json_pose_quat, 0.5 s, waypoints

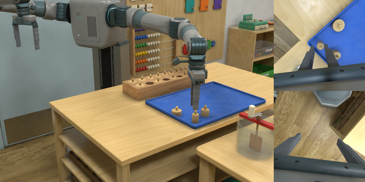R 511 -109 1017, 0 0 -100, 0 100 0, 128. L 491 843 852, 0 0 -100, -85 -53 0, 34. Base. Camera 1788 1304 1432, -81 -47 -35, -49 87 -1
{"right": {"position": [0.511, -0.109, 1.017], "rotation": [0.001, 0.000, -1.000, 0.001], "gripper": 0.128}, "left": {"position": [0.491, 0.843, 0.852], "rotation": [0.000, -0.876, 0.483, 0.001], "gripper": 0.034}, "base": [0.000, 0.000, 0.000]}

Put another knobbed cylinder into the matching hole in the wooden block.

{"left": {"position": [0.484, 0.848, 0.825], "gripper": 0.021}}
